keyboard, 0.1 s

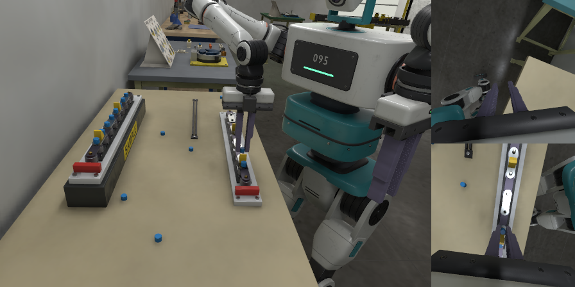R 97 401 757, 0 100 0, 100 0 5, 14. L 298 292 418, 0 100 0, -84 0 -54, 29. Base. Camera 479, 2 46 89, 100 -5 0

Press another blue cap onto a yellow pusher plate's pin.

R> x14
